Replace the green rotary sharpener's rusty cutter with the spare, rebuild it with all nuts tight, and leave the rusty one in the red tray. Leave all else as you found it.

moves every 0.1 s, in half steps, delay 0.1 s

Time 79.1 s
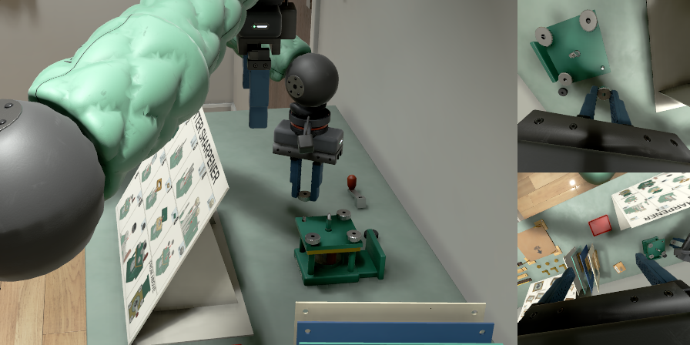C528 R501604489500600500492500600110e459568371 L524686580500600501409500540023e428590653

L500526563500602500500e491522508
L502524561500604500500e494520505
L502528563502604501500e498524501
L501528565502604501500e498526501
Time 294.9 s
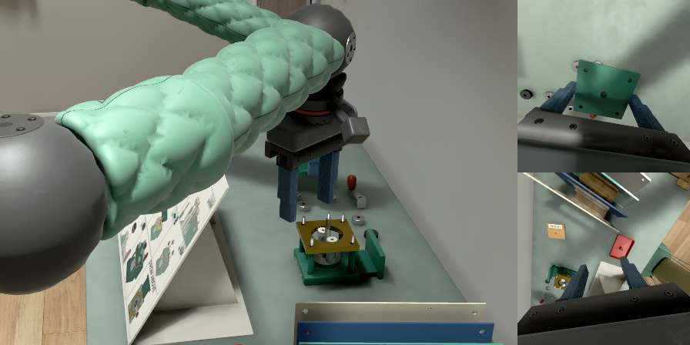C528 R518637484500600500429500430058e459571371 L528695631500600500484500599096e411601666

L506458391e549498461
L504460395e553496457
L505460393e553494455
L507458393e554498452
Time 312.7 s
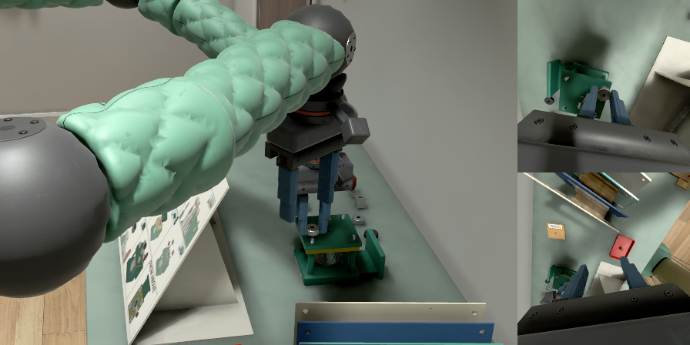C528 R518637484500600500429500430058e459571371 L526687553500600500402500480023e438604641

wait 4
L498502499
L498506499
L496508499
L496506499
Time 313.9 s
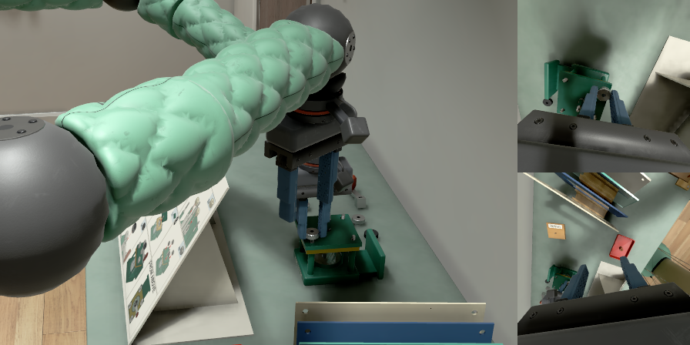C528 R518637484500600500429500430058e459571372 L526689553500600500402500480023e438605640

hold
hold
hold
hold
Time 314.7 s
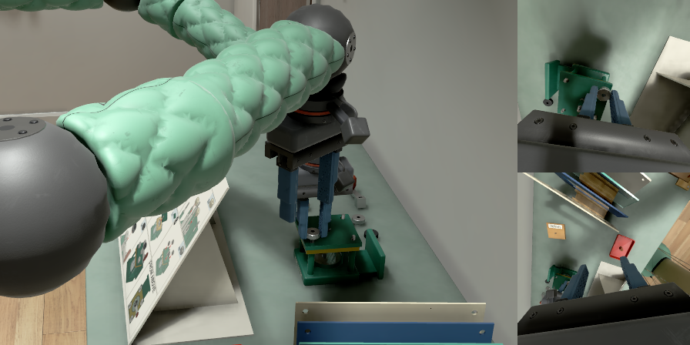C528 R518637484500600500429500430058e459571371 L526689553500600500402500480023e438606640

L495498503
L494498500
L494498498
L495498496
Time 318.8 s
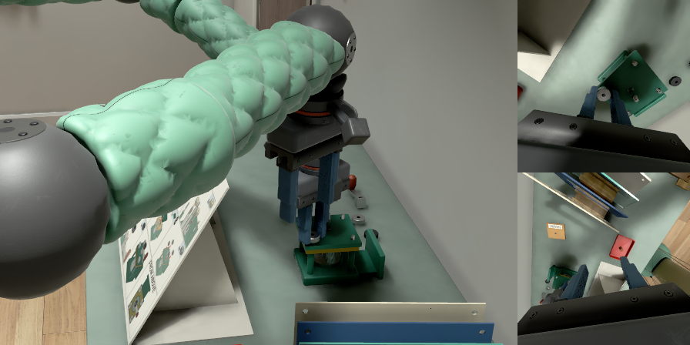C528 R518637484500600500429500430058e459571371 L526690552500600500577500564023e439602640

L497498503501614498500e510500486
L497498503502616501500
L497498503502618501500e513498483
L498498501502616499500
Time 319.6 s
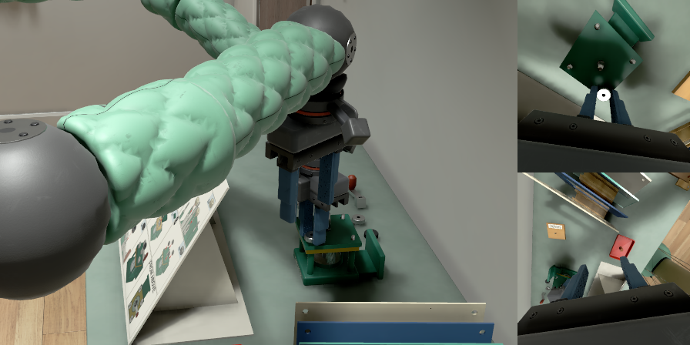C528 R518637484500600500429500430058e459571371 L526690552500600500559500419023e439599639

L495498503500580500508
L495496503500536500500
hold
L498496499501498498500
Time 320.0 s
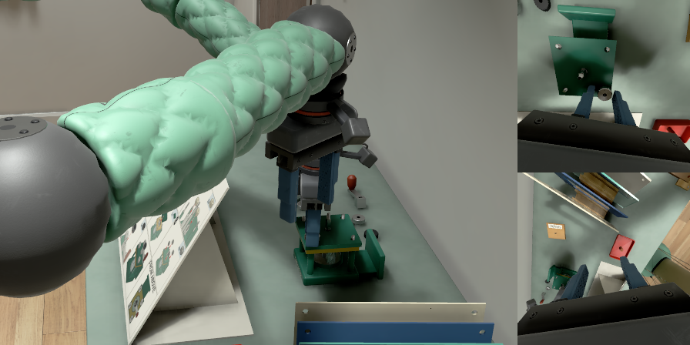C528 R518637484500600500429500430058e459570372 L526690553500600500498500400031e439599640

L499498498501464498500
L499496498500420500500e511512484
L498496499500394500500
L498496499500386500500e511512484
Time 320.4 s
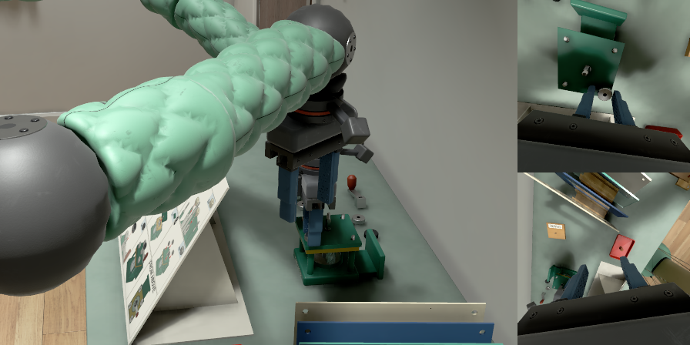C528 R518637484500600500429500430058e459570372 L526690553500600500523500403031e439599640

L498498501500384500500
L498496499500384500500e511512484
L498498499500386500500
L498496499500384500500e511512484
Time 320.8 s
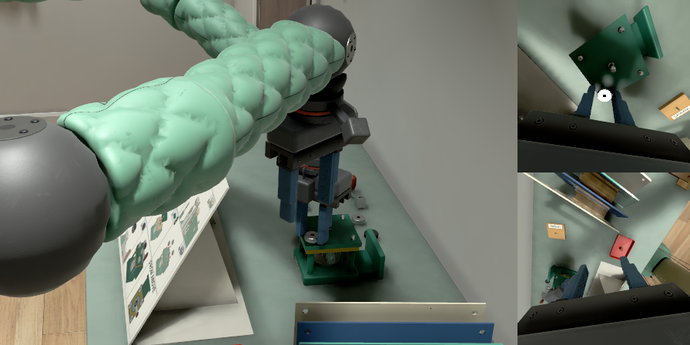C528 R518637484500600500429500430058e459571371 L526690553500600500587500450031e439600640

L498498501500386500500
L498496499500386500500e508516486
L496498499500384500500e508512488
L498496499500388500500
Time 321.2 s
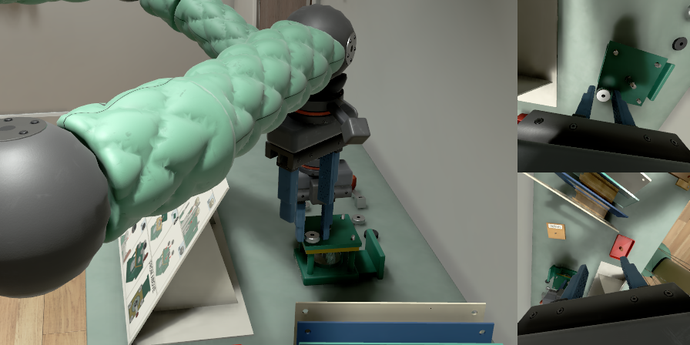C528 R518637484500600500429500430058e459571371 L526690553500600500595500530031e439601640

L498498499500384500500
L498496499500386500500e508516486
L498498499500386500500
L498494499498384499500e508512488
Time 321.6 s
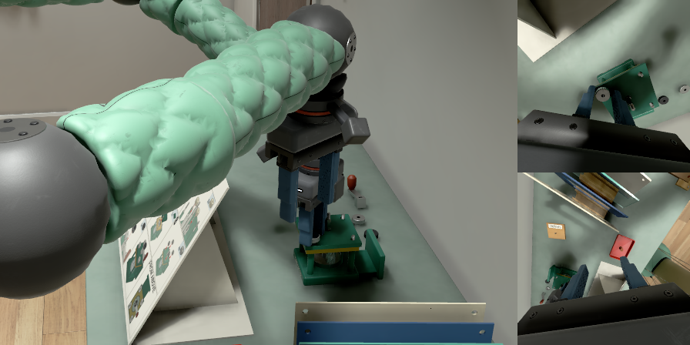C528 R518637484500600500429500430058e459571371 L526690553500600500545500589031e439602640

L496498499500386500500
L498496501500386500500
L498498499500386500500e505516489
L498498501500384500500
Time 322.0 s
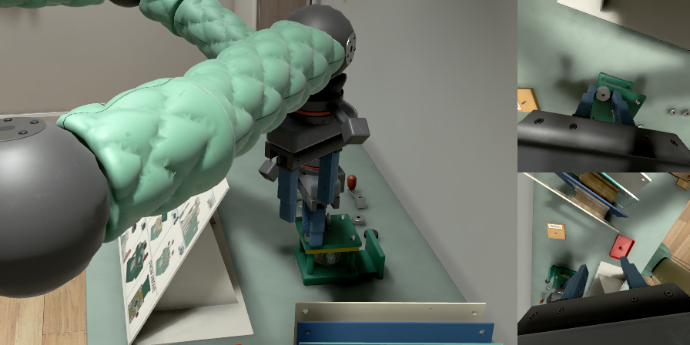C528 R518637484500600500429500430058e459571371 L526690553500600500466500594031e438604640

L499496498501384498500e508514486
L496498499500384500500
L498496499500386500500e508516486
L498498501500386500488
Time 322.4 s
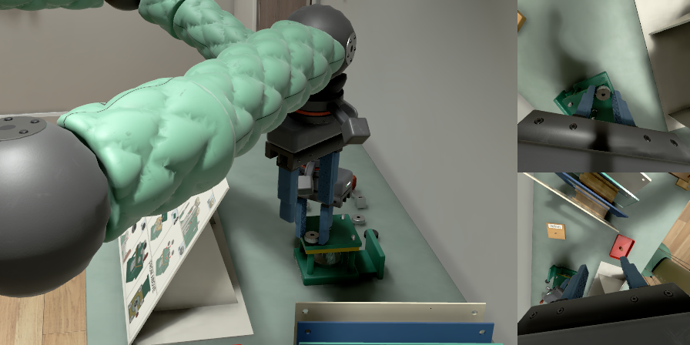C528 R518637484500600500429500430058e459571371 L526690553500600500408500538031e438605640

L498496499501412498500
L496498499500456500500
hold
hold
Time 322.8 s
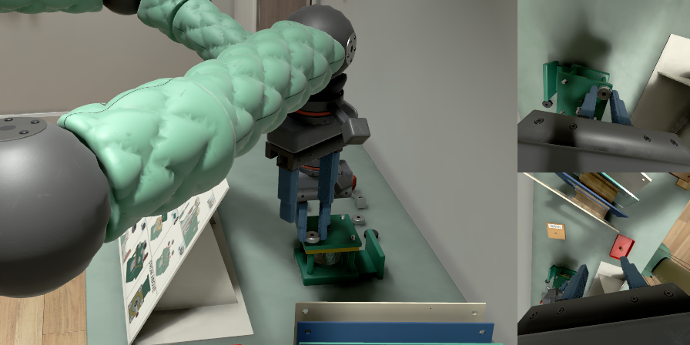C528 R518637484500600500429500430058e459571371 L526690553500600500402500480024e437607640

L498496499500530500494e510500486
L498498499500572500500
L498498499500602500500e513494485
L496498499500616500500
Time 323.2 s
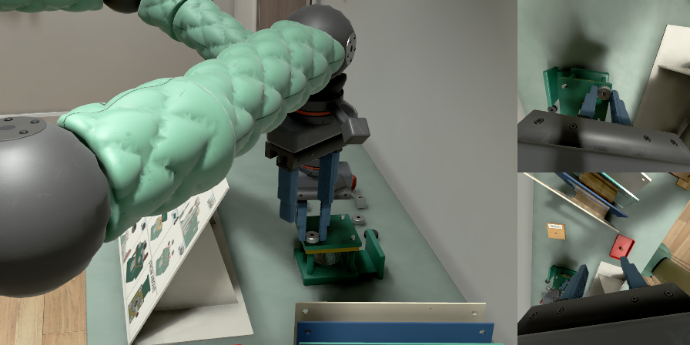C528 R518637484500600500429500430058e459571371 L526690553500600500400500502023e438606640

L496498499500616500500
L496498499500616500500e510498486
L494498500500616500500
L494498500500614500500
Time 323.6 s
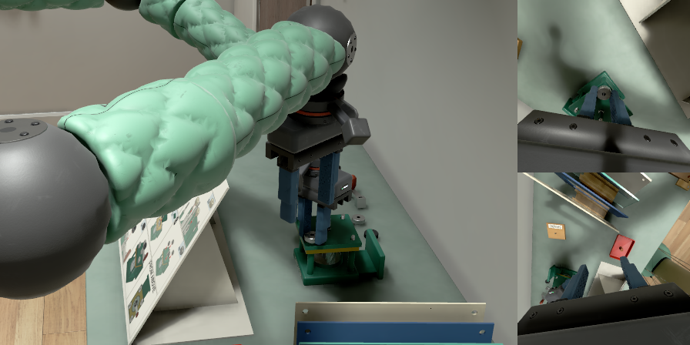C528 R518637484500600500429500430058e459571371 L526690553500600500433500574023e438604640

L494498500502612501500e511504484
L493498502501616502500
L493498502501614502500e510496486
L495498503502614501500
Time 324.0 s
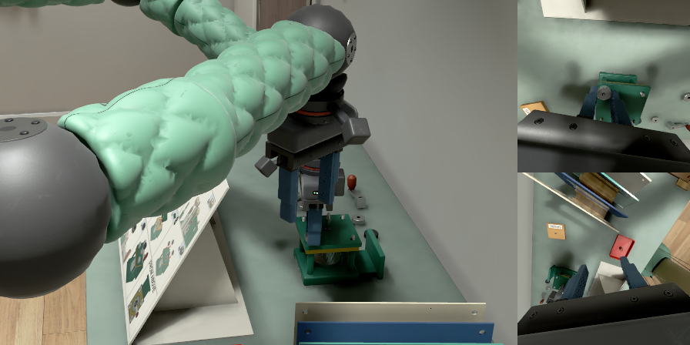C528 R518637484500600500429500430058e459570371 L526690552501600500498500600023e439603640

L495498503502614501500
L495498503502616501500e511504484
L494498505502614501500
L496498505502616501500e510496486
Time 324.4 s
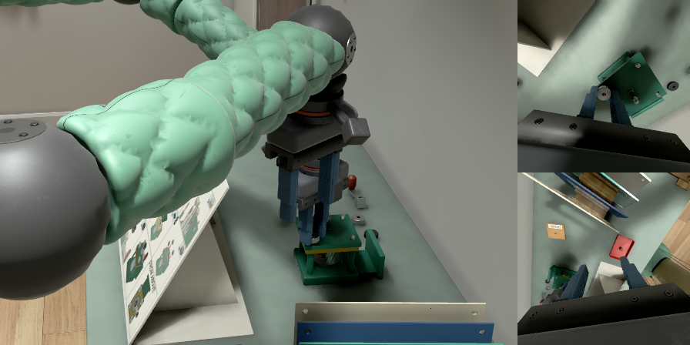C528 R518637483500600500429500430058e459571371 L526690552500600500571500570023e439602640

L496498505502614501500
L496498505502616501500
L496498505502616501500e511504484
L498498506502614501500
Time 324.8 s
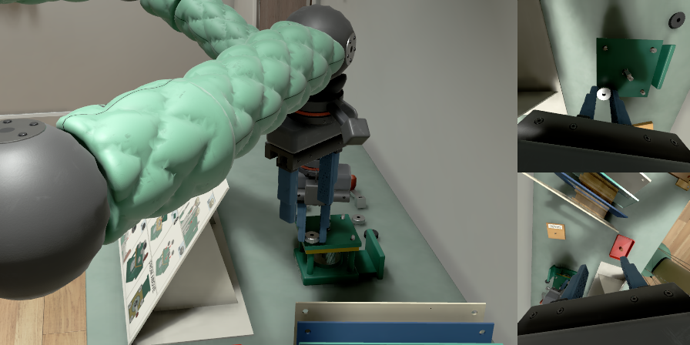C528 R518637483500600500429500430058e459571371 L526690552500600499599500485023e439601640

L498498506502616501500e511502484
L499498504501614498500
L499498504501616498500e510502486
L499498504501616498500
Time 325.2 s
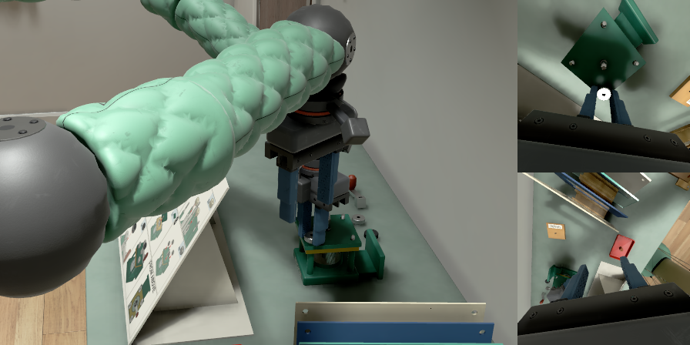C528 R518637484500600500429500430058e459570372 L526690552500600499557500418023e439600639

L499498504502594499510e510498486
L499496504501552498508
L499496502500516500500
hold
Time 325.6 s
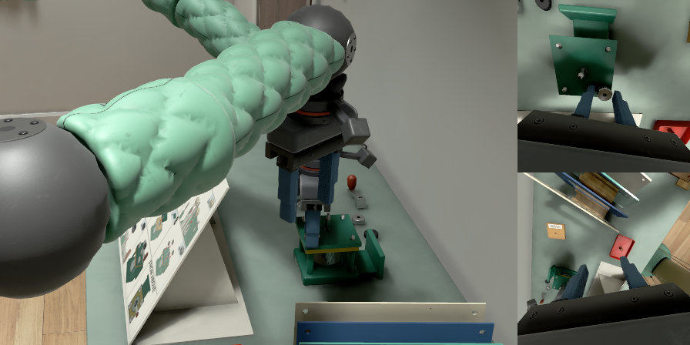C528 R518637484500600500429500430058e459571372 L526691553500600500500500400033e440598639

hold
hold
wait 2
L499496498
hold
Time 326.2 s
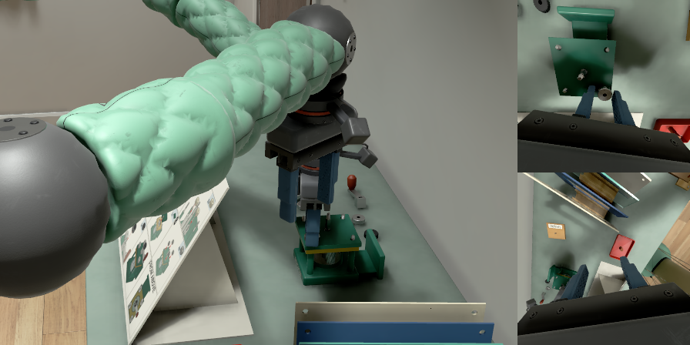C528 R518637484500600500429500430058e459571371 L526690553500600500497500400031e440598639

hold
hold
L496496499500454500500
L496496499500408500500e508514488
L498498499500386500500
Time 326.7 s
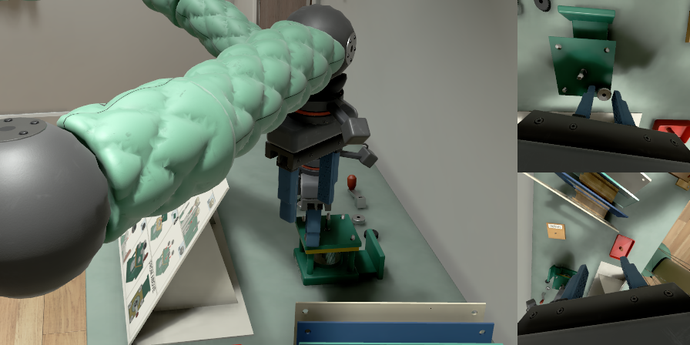C528 R518637484500600500429500430058e459571371 L526690552500600500507500400031e440598639

L500496500501386498500e508512488
L498498499500386500500
L498496499500384500500e508510488
L498498501500386500500
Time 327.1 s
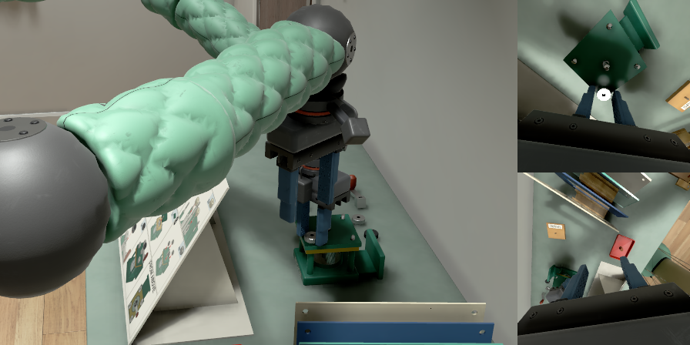C528 R518637484500600500429500430058e459571371 L526690552500600500578500437031e439599639

L498496499500386500500
L496498501500384500500e508514488
L498498499500386500500
L498496499500386500500
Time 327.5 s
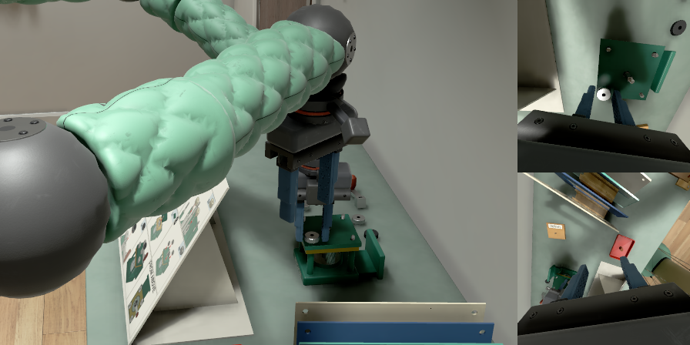C528 R518637484500600500429500430058e459571371 L526690552500600500600500503031e439600640

L496498499499384502500e508518486
L498496501500386500500
L498496499500384500500e508510488
L498498499500386500500
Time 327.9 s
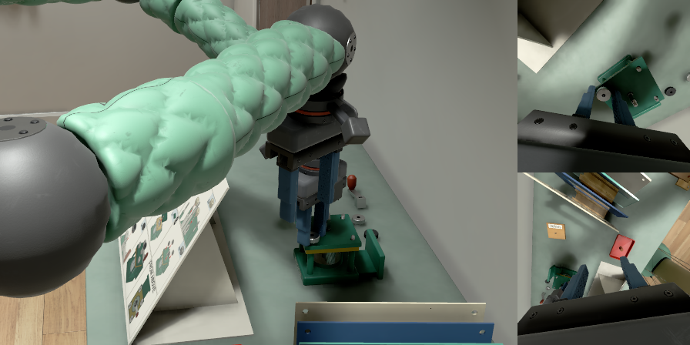C528 R518637484500600500429500430058e459571371 L526690553500600500558500581031e439602640

L498496499500384500500
L498496499500384500500e505516489
L498498499500386500500
L498498499500386500500e508514486
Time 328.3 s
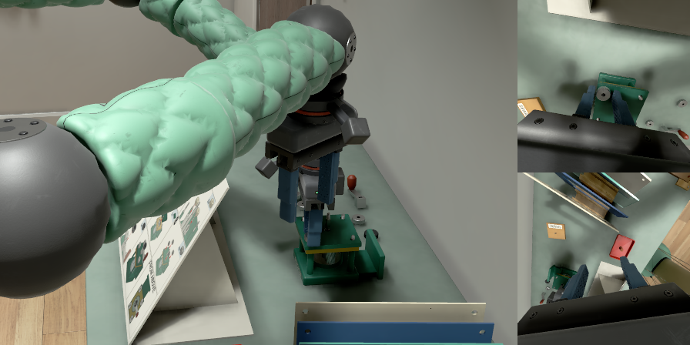C528 R518637484500600500429500430058e459571371 L526690552500600500480500598031e438603640

L496500499500386500500
L498494499500386500500e508512488
L498496499500384500500
L498496499501386498500
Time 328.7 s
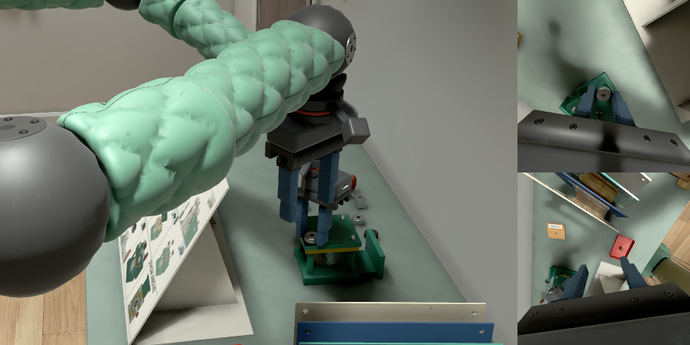C528 R518637484500600500429500430058e459571371 L526691552500600500415500553031e438605640

L498498499500390500488e506520487
L498498501500422500500
L498496499500464500500
hold
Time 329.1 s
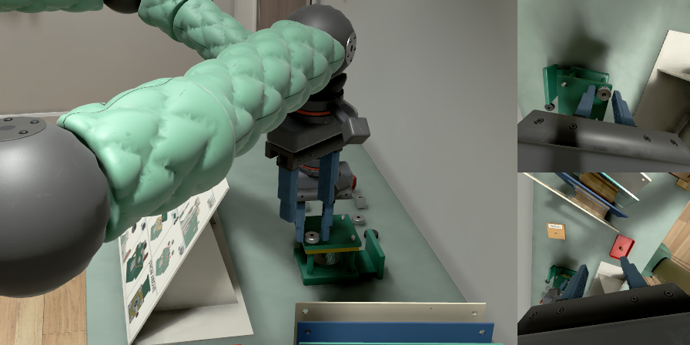C528 R518637484500600500429500430058e459571371 L526690552500600500401500487031e438607640

L498498499500502500500
L498498499500536500493
L498498499500580500504e510500486
L498498499500608500500
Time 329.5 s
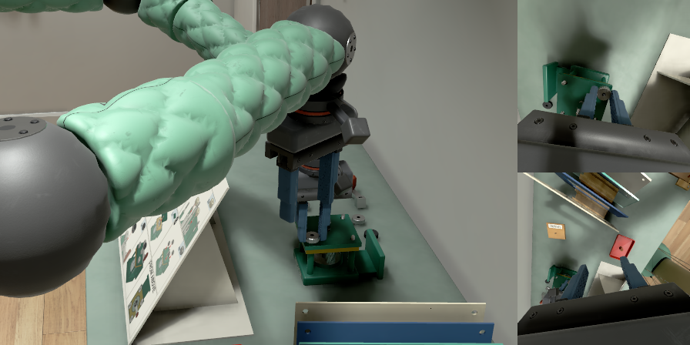C528 R518637484500600500429500430058e459571372 L526690552500600500401500489023e438607640

L496498499500614500500e510498486
L496498499500614500500
L496498499500614500500e510498486
L496498499500616500500
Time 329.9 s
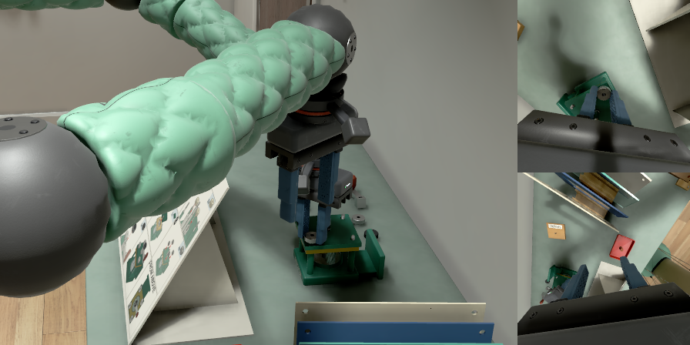C528 R518637484500600500429500430058e459571372 L526690552500600500422500562023e438605640

L496498501500616500500e510500486
L496498501500616500500
L496498501500616500500e510500486
L496498501500616500500
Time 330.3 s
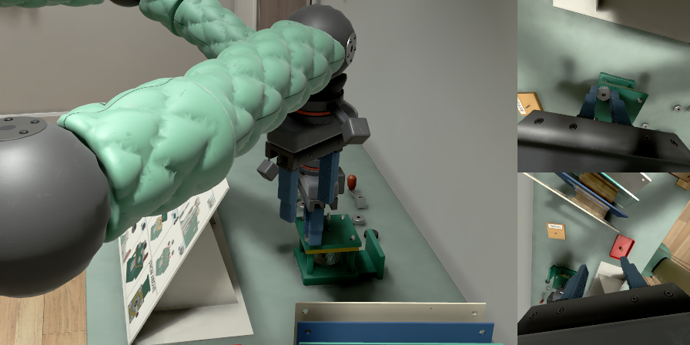C528 R518637484500600500429500430058e459571371 L526690552500600500492500600023e438603640

L496498501502616501500e513500483
L498498501502614501500
L498498501502616501500e514502481
L498498501500614500500
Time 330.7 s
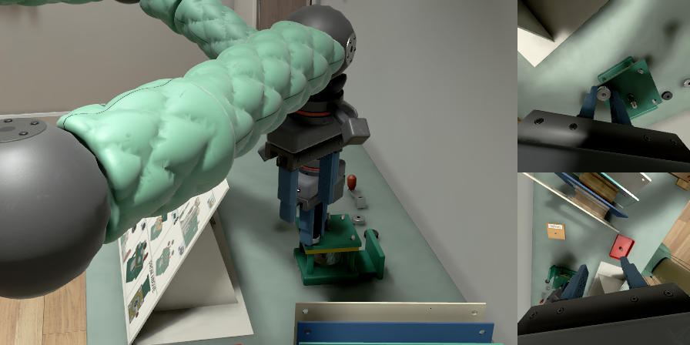C528 R518637484500600500429500430058e459571371 L526690552500600500560500580023e439602640

L498498501500616500500e510498486
L498498501500616500500
L498498501502616501500e511502484
L498498501502616501500
